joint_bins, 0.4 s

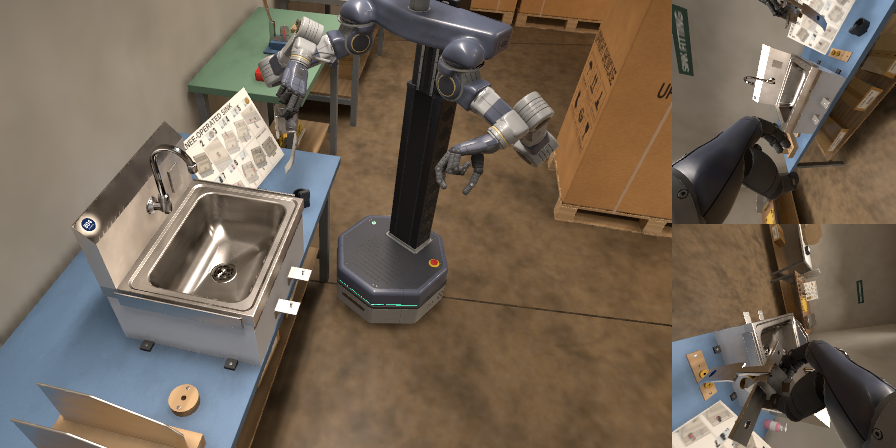R joints 28 74 -48 113 50 -99 -8, 499 -99 1142, 45 -28 -85, 55 83 2, 28, tips 16 24 124, 24 67 126, 6 67 125, -10 43 55, -22 41 51. L joints 85 77 -42 85 99 -89 -75, 458 476 1173, 54 20 -82, -47 88 -10, 37, tips 15 -21 124, 24 -73 125, 6 -73 125, -10 -41 66, -22 -39 60. Torso joints 591. Base. Camera 1318 924 1927, -52 -51 -69, -71 70 2

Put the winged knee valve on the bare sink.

108 103 92 147 103 148 141 35 128 128 128 128 128 128 128 128 128 128 128 128 128 128 128 128 128 128 128 128 128 128 99 128 128 128 128 128 128 128 128 128 128 128 128 128 128 128 128 128 128 128
